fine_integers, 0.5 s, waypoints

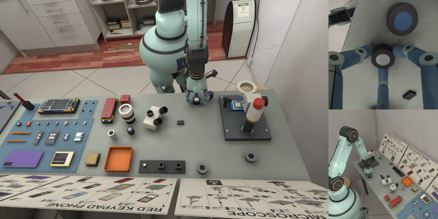R 307 -167 841, 1 0 -100, 69 -72 0, 36, tips 0 -27 147, 22 13 147, -22 13 147. Base. Camera 682 -597 1514, -52 33 -79, 67 74 -13
30739,-16702,84109,-29165,-11663,-95,3589,0,-2668,14655,2217,1281,14679,-2219,1264,14717,0,0,0

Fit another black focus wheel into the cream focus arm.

30726,-16697,84091,-29163,-11665,-94,1747,0,-1557,14244,825,483,14047,-791,448,14002,20,5,1
